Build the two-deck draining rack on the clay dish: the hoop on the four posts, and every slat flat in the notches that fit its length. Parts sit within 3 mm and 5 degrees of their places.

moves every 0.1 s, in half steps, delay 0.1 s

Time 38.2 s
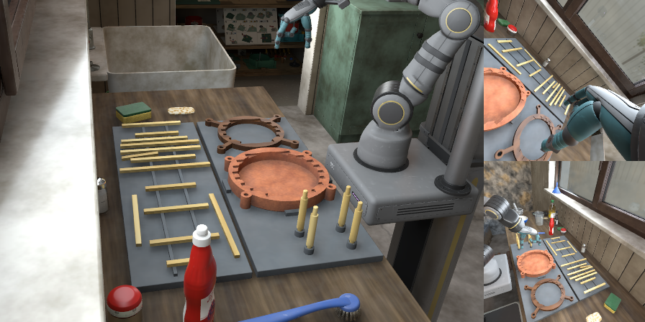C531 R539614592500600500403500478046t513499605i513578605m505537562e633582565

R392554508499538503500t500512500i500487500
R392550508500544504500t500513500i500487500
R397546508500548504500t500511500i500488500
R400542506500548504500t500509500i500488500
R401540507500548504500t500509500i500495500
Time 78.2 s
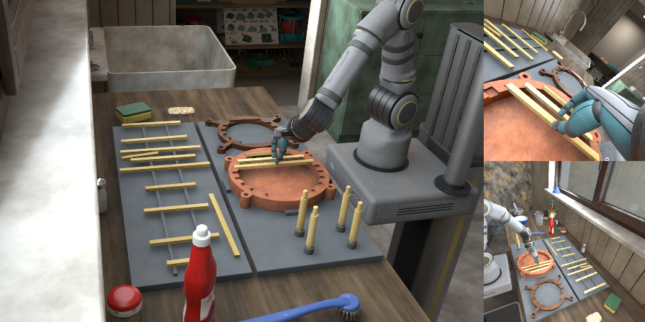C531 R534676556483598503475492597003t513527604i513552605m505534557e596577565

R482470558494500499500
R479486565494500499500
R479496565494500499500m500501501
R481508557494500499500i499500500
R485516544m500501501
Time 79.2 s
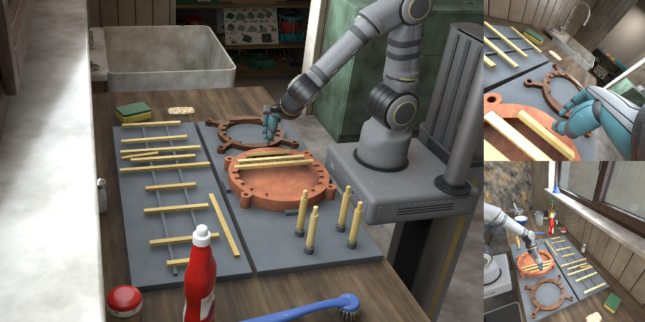C531 R529672574485599496474500597006t513526604i513553605m505536562e602576570

hold
hold
R501510502500502500500
R503518501
R503522501
R502518499
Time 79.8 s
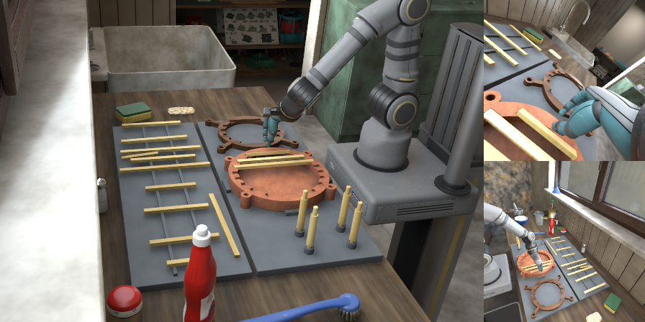C531 R529675574484599496475500597006t513526604i513553605m505536562e601576570

R501514497
R501510497
R500508496
R500506496
R500504496
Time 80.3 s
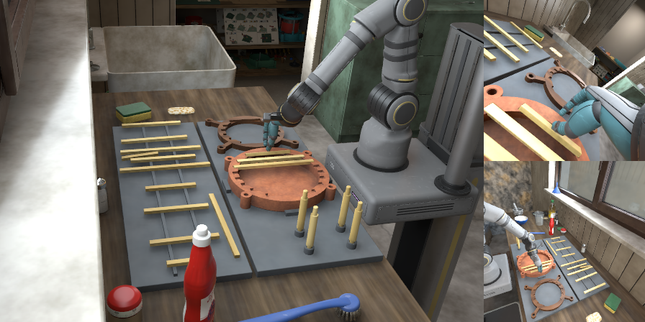C531 R530677573484599496475500597006t513527604i513553605m505536562e599577569

R500504496
Rt499497501
Rt499496501
R500500500t499495501
R500498500t499494501
R500492500
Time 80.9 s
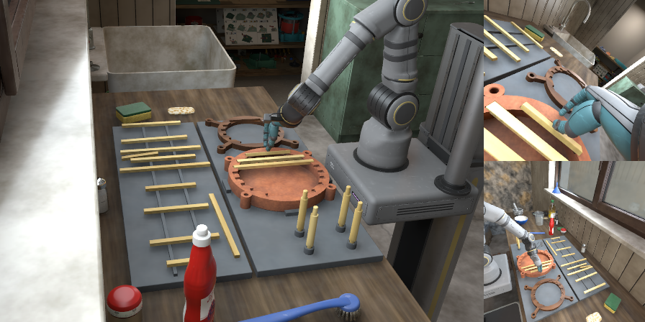C531 R530677573484599496475500597003t513529604i513553605m505536562e598577569

R500484500t499494501
R497480499t499495501
R498480501t500500501
R498484501t500502500
R498488501t500503499
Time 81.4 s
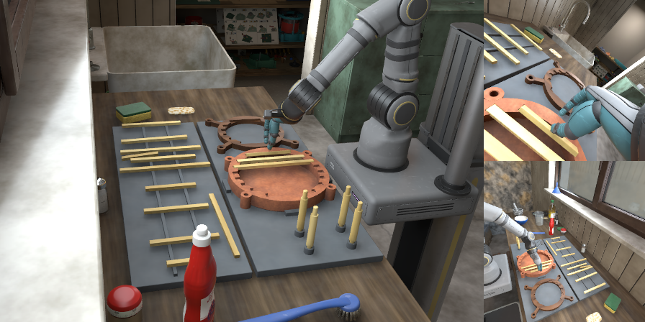C531 R530674573484599496475500597010t512522605i513553605m505536562e601576570

hold
hold
hold
R498500501497500499500t500497500i500503500
R498502501t500491500i500509500
R497504502494498499500t500486500i500514500
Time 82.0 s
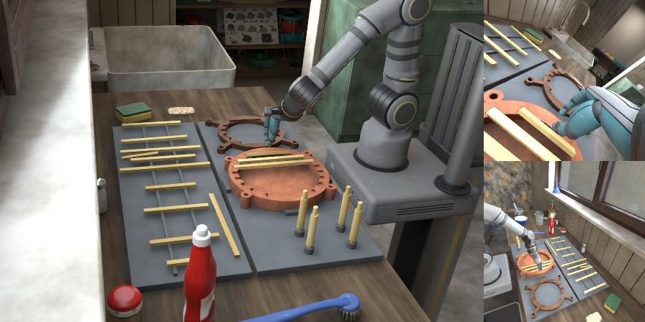C531 R530673573485599496475500597008t512525604i513554605m505536562e602576570

R494506501492498498500t500486500i500514500
R494508501491498496500
R495508503491498496500
R495506503492498498500
R497504502
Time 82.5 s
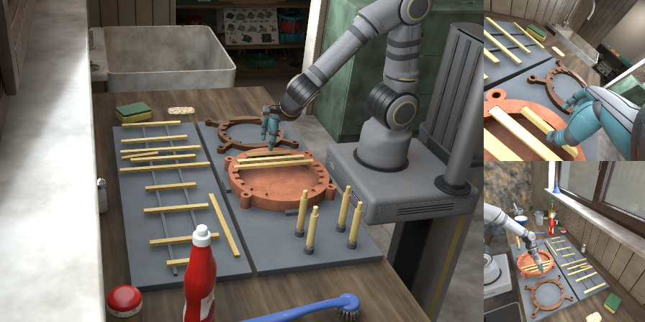C531 R529674573486599490474506596031t512509604i513570605m505536562e602576570

hold
hold
R498500501
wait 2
R501510502499500498500
R503520505
R503524505
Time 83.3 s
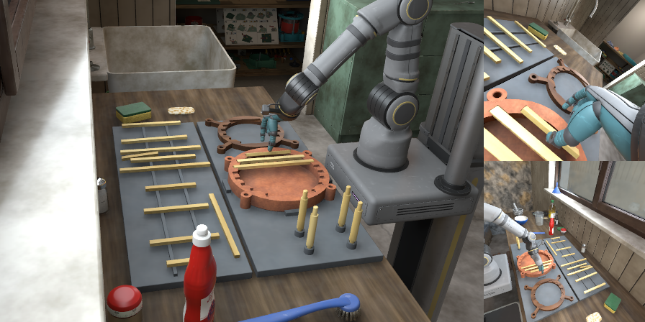C531 R529675573487598488473508596032t512508604i513570605m505536562e602576571

R500520504
R499514506
R499510506
R497506507
R497502507
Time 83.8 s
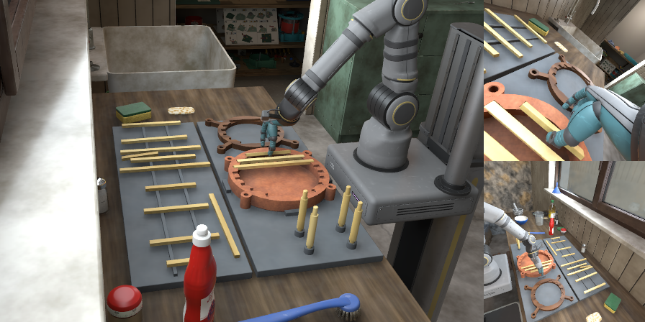C531 R529679574487598488473509596032t512508604i513570605m505536562e599577570

R497502507
R498502504
R499504503t501501500
R498506501
hold
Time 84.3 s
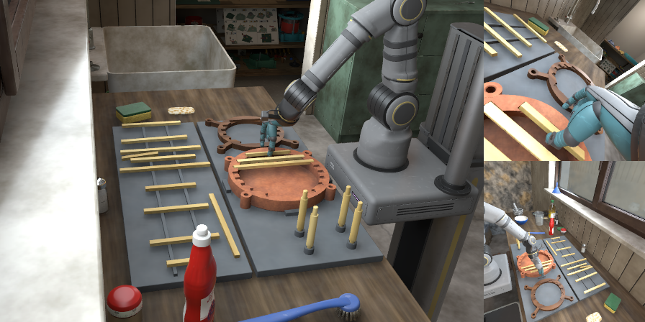C531 R529680575487598488473509596034t512507604i513570605m505536562e598577570

Rt501503501
R501500497
R501498494t500504501
R501498494t500504500
R500496496
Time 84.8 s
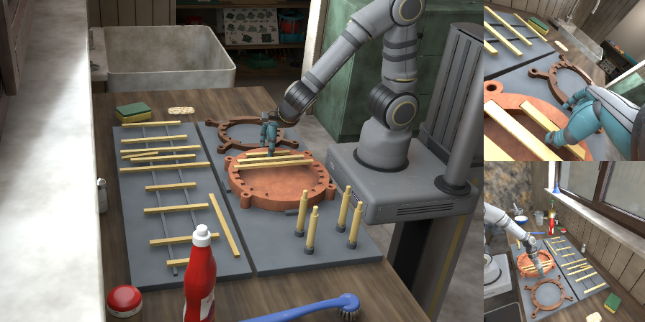C531 R529681574487598488473509596033t513507605i513570605m505536562e598577569

R499492498
R497488499
R498484501t500499500
R498480501t500498500
R500480500
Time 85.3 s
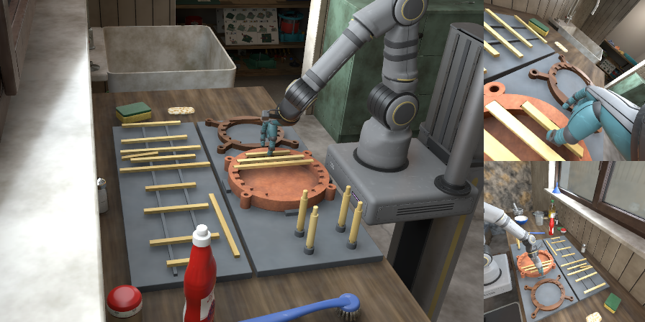C531 R529679573487598488473509596030t513510605i513570605m505536562e599577570

R498480501
R498484501
R498490501
hold
hold
